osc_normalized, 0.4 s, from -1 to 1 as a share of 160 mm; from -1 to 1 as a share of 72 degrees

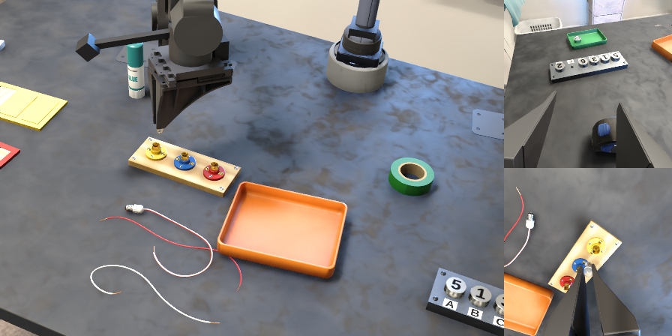R 318 -236 80, 6 2 -100, -79 -60 -6, 11. L 297 334 105, 83 -37 -42, -48 -86 -19, 75. Camera 1079 53 705, -74 -15 -66, -25 97 6

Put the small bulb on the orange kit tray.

[0.151, 0.422, 0.091, 0.142, -0.121, -0.389, 0.82, 0.000, 0.000, 0.000, 0.000, 0.000, 0.000, -1.00]
